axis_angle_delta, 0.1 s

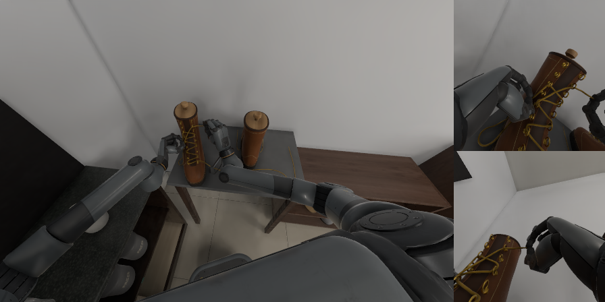R 628 -66 221, 90 43 12, -4 -18 98, 0, tips 17 40 108, 24 50 109, 6 45 65, -13 42 58. L 639 44 137, 44 -86 -25, -90 -41 -17, 0, tips 17 -40 108, 24 -51 110, 6 -44 70, -13 -40 62. Base. Camera 125 -21 629, 62 -17 -76, -27 -96 0

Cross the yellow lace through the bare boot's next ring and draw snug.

right position: -0.4 0.0 0.3; rotation: -0.88 -0.48 0.00 0.7; thumb: 0.1 0.3 -0.2; index: 0.0 -0.4 -0.3; middle: 0.0 0.0 0.0; ring: 0.0 -0.1 0.1
left position: -1.0 0.5 0.6; thumb: 0.1 -0.5 -0.2; index: 0.0 0.5 -0.4; middle: 0.0 0.0 -0.3; ring: 0.0 0.0 -0.3
base: 0.0 0.0 0.0
